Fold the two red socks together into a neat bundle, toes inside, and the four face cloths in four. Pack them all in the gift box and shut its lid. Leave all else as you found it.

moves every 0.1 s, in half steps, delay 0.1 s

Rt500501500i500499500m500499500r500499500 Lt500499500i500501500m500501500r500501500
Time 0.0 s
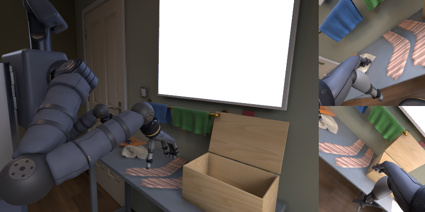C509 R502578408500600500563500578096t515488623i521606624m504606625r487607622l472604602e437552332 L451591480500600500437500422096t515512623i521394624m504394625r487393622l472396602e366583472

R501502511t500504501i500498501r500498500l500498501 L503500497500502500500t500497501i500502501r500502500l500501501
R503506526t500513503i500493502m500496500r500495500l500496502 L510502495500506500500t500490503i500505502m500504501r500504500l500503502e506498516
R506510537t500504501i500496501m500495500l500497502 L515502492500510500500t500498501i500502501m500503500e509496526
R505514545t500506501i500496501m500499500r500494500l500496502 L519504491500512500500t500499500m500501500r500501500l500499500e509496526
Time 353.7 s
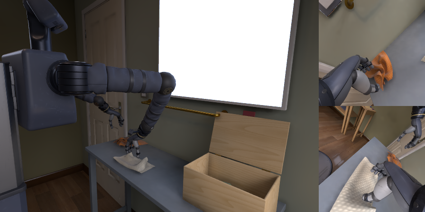C509 R463613502498600501426498568074t515502625i521591626m504591626r487592622l473590609e506507438 L423590571506600504414507449051t515487625i521420625m504420625r487419621l472418609e326513550

R501526496t500505500i500498500m500499500
R501526498t500499500i500500499m500501500l499503499
R501524498
R499522498i500501500
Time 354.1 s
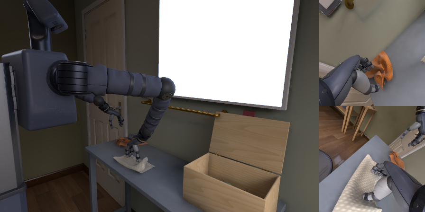C509 R463620501498600501426498568072t515504625i521590625m504591625r487592622l472592608e506514438 L424590571506600504414507449051t515487625i521420625m504420625r487419621l472418609e326513550

R499518498
R501514498
R501508498l500501500
hold
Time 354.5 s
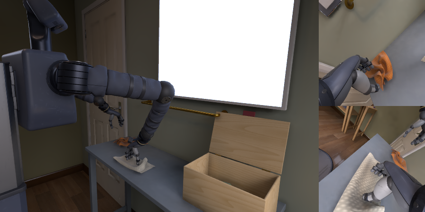C509 R463623501498600501426498568073t515503625i521591625m504591625r487592622l472592608e505517438 L424590571506600504414507449051t515487625i521420625m504420625r487419621l472418609e326513550

hold
R500500500
R500502500
R500504500
hold
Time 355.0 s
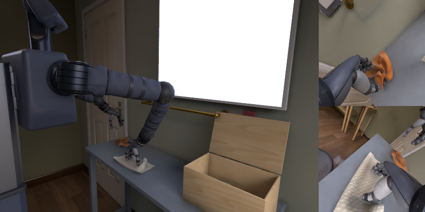C509 R463623501498600501426498568073t515503625i521591626m504591625r487592622l472593608e505517438 L424590571506600504414507449051t515487625i521420625m504420625r487419621l472418609e326513550

R500502500
R500504500
Rt500503500i500497500m500497500r500497500l500498501
Rt500506500m500498500r500494500l500495501
R500504500t501515500i499493500m500496500
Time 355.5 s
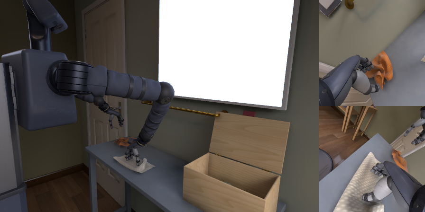C509 R463624501499600501426498568072t515503625i521590626m504590625r487590622l472592608e505517438 L423590571506600504414507449051t515487625i521420625m504420625r487419621l472418609e326513550

Rt501522499i499489500m500494500r500496500l500496500
Rt501521499i500489500m500493500r500496500l500497500
R499506498t501517498i500490499m500492499r500493500l500494500
Rt500509498i500493499m500493499r500492500l500494500
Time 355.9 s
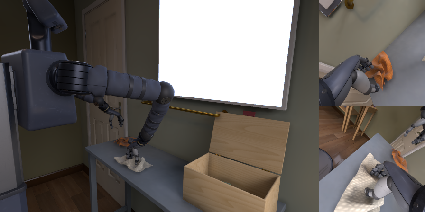C509 R463624501499600501426498568045t516521624i521579626m504584625r487584622l472586609e505517438 L423590571506600504414507449051t515487625i521420625m504420625r487419621l472418609e326513550

Rt500501500i500498500m500496500r500496500
Rt500491501i500504501m500501501r500502500l500501500
R500502500t499485502i500508501m500504501r500505500l500505500
Rt499484501i500508500r500505500
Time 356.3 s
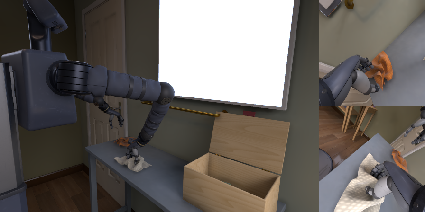C509 R463624501498600501426498568043t515521624i521578626m504580625r487581622l472583609e505518438 L423590571506600504414507449051t515487625i521420625m504420625r487419621l472418609e326513550

R501504498t499486500i500506499m500504500
Rt500489500i501504500m500501500
Rt500492500i500501500
Rt501500500i500497500m500497500r500497500l500498500
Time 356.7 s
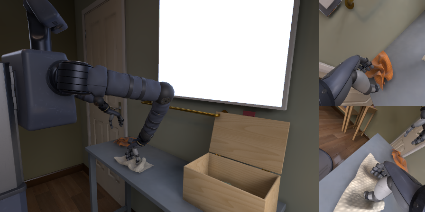C509 R463624501499600501426498568059t515509624i521585625m504583625r487583622l472585609e505518438 L423590571506600504414507449051t515487625i521420625m504420625r487419621l472418609e326513550

Rt501510500i500495500m500498500r500495500l500495500
R501506498t501519499i500492500m500497500
Rt502524497i500490499m500496499r500497500
Rt502522496i500490499m500494499r500497500l500497500
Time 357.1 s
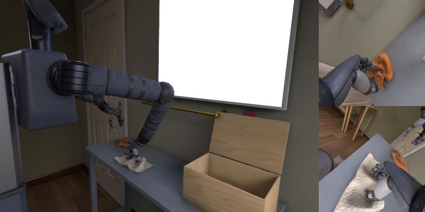C509 R463624501499600501427498568047t515517624i521578625m504581625r487579622l472581609e505517438 L424590571506600504414507449051t515487625i521420625m504420625r487419621l472418609e326513550

R500504500t501514497i500492499m500493499r500494500l500494500
Rt500504500m500494500r500493500l500493500
R501504498t499498502r500493500l500494500
Rt499495502i500499500m500497501r500494500l500495500
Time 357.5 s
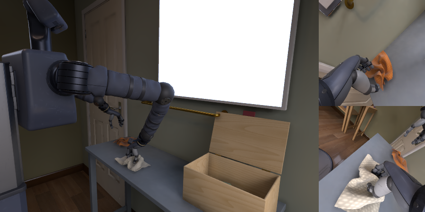C509 R463624501498600501426498568022t516534621i521570624m504573624r487572622l472574609e505518438 L423590571506600504414507449051t515487625i521420625m504420625r487419621l472418609e326513550

Rt499495502l500496500
R501506498i500500501r500497500
Rt500494501r500500499l501500500
R503506497t499492502i500502501m500501501r500503500l500503500 L502500501
R503506497t499490501i500503500r500505500l500505500
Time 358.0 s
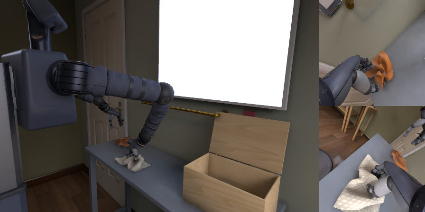C509 R463624501498600501426498568023t516531623i521569625m504571625r487568622l472570609e505518438 L423590571506600504414507449051t515487625i521420625m504420625r487419621l472418609e326513550

Rt499490501i500503500m500501500
Rt500490501i500503500m500501500r500503500
R501506498t500496501r500498500l500498500
Rt501505500i500498500m500498500r500494500l500494500
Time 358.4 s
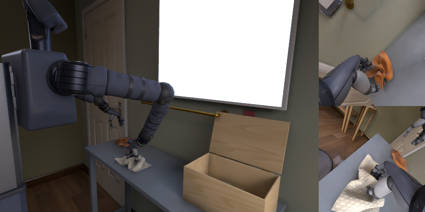C509 R463624501498600501426498568032t515525623i521571625m504572625r487572622l472574609e505518438 L424590571506600504414507449051t515487625i521420625m504420625r487419621l472418609e326513550

Rt501513498i500493499m500496499
Rt502519495i500490498m500494498
Rt502516496m500495499
Rt501510497i500493499m500496500r500498500l500498500
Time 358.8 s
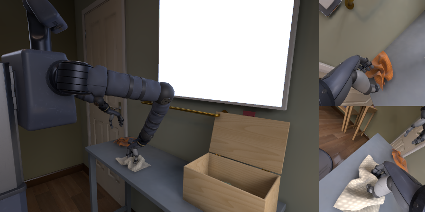C509 R463624501499600501427498568018t516535622i521566624m504569624r487567622l472569609e505518438 L424590571506600504414507449051t515487625i521420625m504420625r487419621l472418609e326513550

Rm500497500r500497500l500497500
Rt500504499m500497500
R501506498t500506499m500497500r500497500l501497500
Rt501508498i500493499m500496500
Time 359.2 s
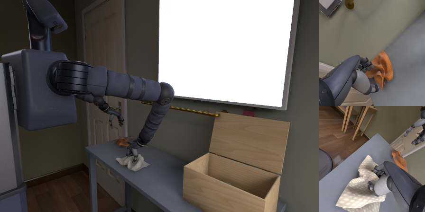C509 R463624501498600501426498568011t516539621i521564624m504565624r487564622l472566609e505518438 L424590571506600504414507449051t515487625i521420625m504420625r487419621l472418609e326513550

Rt501509497i499493498r500498500l500498500
Rt501510497i499492498m500496499r500498500l500498500
Ri499491498m500495499r500497500l500498500
Rt501510496i500492498
Rt501511496i500491498l500498500
Rm500496499r500498500
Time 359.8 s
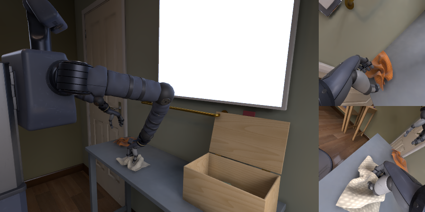C509 R463624501498600502426498568008t516540622i521563625m504562624r487560622l473562609e505518438 L424590571506600504414507449051t515487625i521420625m504420625r487419621l472418609e326513550

hold
Rt501512496i500491497m500496499l500499500
Rm500496499
Rl500499500
Rt502512495i499490497r500498499
Rm500495498l500499500
R501506496
hold
R501506498
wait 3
R500496500
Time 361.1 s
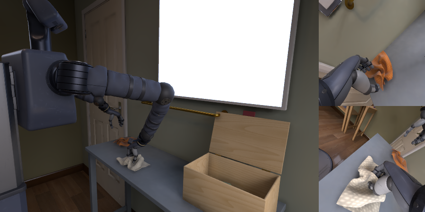C509 R463624501498600501426498568006t515540622i521562625m504561624r487558621l472559609e505518438 L424590571506600504414507449051t515487625i521420625m504420625r487419621l472418609e326513550

R501492498
R501490498t502512496
R501486498
R498480499500502500500
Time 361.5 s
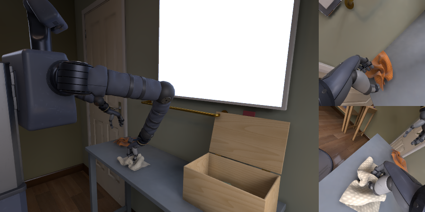C509 R463623501498600501426498568004t515541622i520561625m504560624r487558621l472559609e505516438 L424590571506600504414507449051t515487625i521420625m504420625r487419621l472418609e326513550

R498480499l500499500
R500478500500502500500t502512495
R501478498500504500500
R502476501
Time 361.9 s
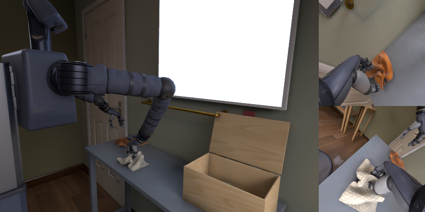C509 R463618501498600501427498569004t515541622i520561625m504560624r487558621l472559609e506512438 L424590571506600504414507449051t515487625i521420625m504420625r487419621l472418609e326513550

R501476498500504500500
R501474498500506500500
R499472498500504500500
R500472500500504500500
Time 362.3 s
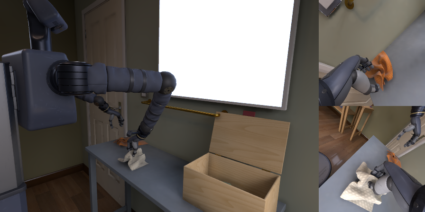C509 R463613501499600502430498571004t515541622i520561625m504560624r487558621l472558609e506506438 L424590571506600504414507449051t515487625i521420625m504420625r487419621l472418609e326513550

R502470501500508500500
R501470498500510500500
R501468498500512500500
R502466499500516500500
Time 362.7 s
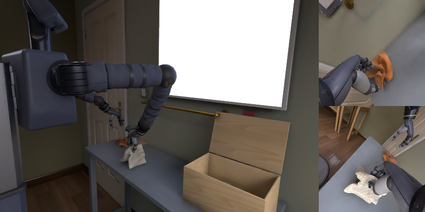C509 R463605500499600502435498576004t514541622i520561625m504560624r487558621l472558609e506497437 L424590571506600504414507449051t515487625i521420625m504420625r487419621l472418609e326513550

R504466499500520500500
R502472501500518500500
R501480498500516500500e496474499
R503484497498514499500e503488490
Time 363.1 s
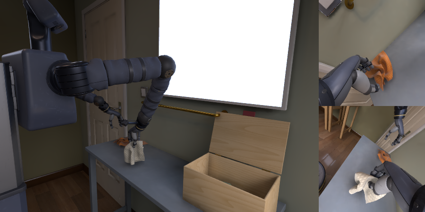C509 R464599500499600502445498583004t514541622i520561625m504560624r487558621l472558609e505490438 L424590571506600504414507449051t515487625i521420625m504420625r487419621l472418609e326513550

R505480497498516499500e504488487
R506474495498524499500e505484483
R506474495500528500500e502480486
R506476495500530500500e501484488
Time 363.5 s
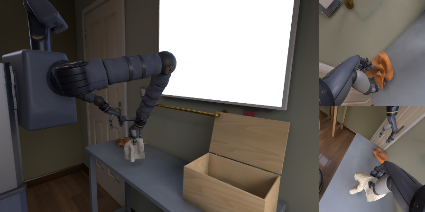C509 R465595500500600501457499590004t513541622i520561625m504560624r487558621l472558609e506487435 L424590571506600504414507449051t515487625i521420625m504420625r487419621l472418609e326513550

R506480493500530500500
R507480490500532500500
R510482486498534499500e515508469
R513486485498534499500e523524459
